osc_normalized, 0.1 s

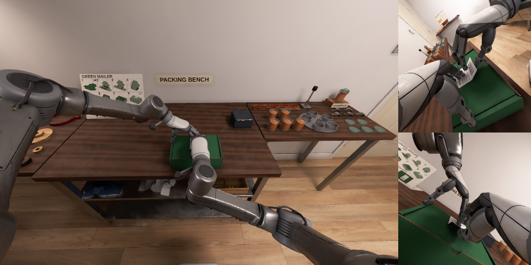R 601 1 895, 67 1 -74, 74 1 67, 18, tips 15 31 134, 25 65 136, 6 65 135, -11 66 131. L 650 61 876, 1 -4 -100, -2 100 -4, 104, tips 9 12 133, 25 -114 134, 7 -115 136, -11 -113 132. Base. Camera 138 0 1386, 75 -2 -66, -3 -100 0

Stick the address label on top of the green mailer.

[-0.008, 0.005, 0.006, 0.000, 0.000, 0.000, 0.66, 0.000, 0.000, 0.000, 0.000, 0.000, 0.000, 0.000, 0.000, 0.000, 0.000, 0.000, 0.000, 0.000, 0.000, 0.000, 0.000, 0.000, 0.000, -0.80, 0.000, 0.000, 0.000, 0.000, 0.000, 0.000, 0.000, 0.000, 0.000, 0.000, 0.000, 0.000, 0.000, 0.000, 0.000]
